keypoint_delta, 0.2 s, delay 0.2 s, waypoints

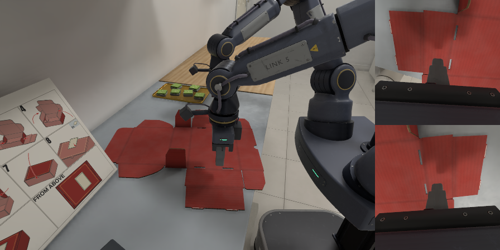R 99 404 760, -1 100 0, 8 0 100, 0. L 76 405 477, 0 100 0, 8 0 100, 0. Base. Camera 468, -1 53 85, 100 2 0

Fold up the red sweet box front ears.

R542508527501499501501499501 L538507468501500498501500498 B500499500
